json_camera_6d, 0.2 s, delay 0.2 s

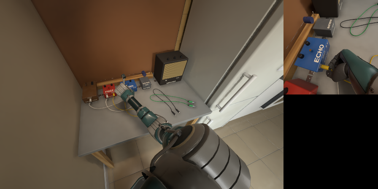R -131 -7 882, -50 13 85, 86 8 50, 5, tips 14 33 124, 15 62 126, 7 44 72, -10 41 65, -22 40 58. Base. Head -46 47. Camera 684, 0 -68 -74
{"arm": {"position": [-0.131, -0.007, 0.882], "rotation": [0.001, -0.988, 0.154, 0.863, 0.078, 0.498], "gripper": 0.005, "thumb": [0.014, 0.033, 0.124], "index": [0.015, 0.062, 0.126], "middle": [0.007, 0.044, 0.072], "ring": [-0.010, 0.041, 0.065], "little": [-0.022, 0.040, 0.058]}, "base": [0.000, 0.000, 0.000], "head": [-0.804, 0.824]}

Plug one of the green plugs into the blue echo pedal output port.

{"arm": {"position": [-0.129, -0.005, 0.880], "rotation": [0.000, -0.989, 0.150, 0.863, 0.076, 0.500], "gripper": 0.011, "thumb": [0.015, 0.028, 0.124], "index": [0.015, 0.065, 0.126], "middle": [0.007, 0.044, 0.074], "ring": [-0.010, 0.041, 0.065], "little": [-0.021, 0.039, 0.059]}, "base": [0.000, 0.000, -0.001], "head": [-0.804, 0.824]}
